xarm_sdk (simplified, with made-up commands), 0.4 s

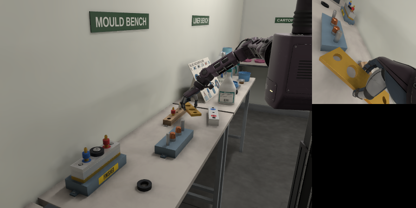R 385 -488 96, -1 -1 -100, 93 36 -1, 48, tips 13 8 105, 20 69 105, 5 69 105, -8 34 49, -18 34 44. Base. Camera 365 852 559, 14 -94 -32, -99 -15 0
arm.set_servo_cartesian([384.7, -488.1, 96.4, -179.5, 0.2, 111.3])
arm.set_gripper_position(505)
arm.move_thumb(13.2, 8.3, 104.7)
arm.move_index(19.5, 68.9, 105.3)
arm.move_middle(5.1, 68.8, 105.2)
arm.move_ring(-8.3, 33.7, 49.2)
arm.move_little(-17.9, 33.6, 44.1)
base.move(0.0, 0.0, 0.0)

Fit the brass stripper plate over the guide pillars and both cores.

arm.set_servo_cartesian([392.6, -451.6, 111.1, -179.7, 0.0, 130.5])
arm.set_gripper_position(353)
arm.move_thumb(15.3, 50.3, 90.7)
arm.move_index(18.0, 46.1, 100.4)
arm.move_middle(4.6, 47.2, 98.1)
arm.move_ring(-8.3, 34.6, 47.8)
arm.move_little(-17.9, 34.4, 43.5)
base.move(-0.1, -0.2, 0.0)
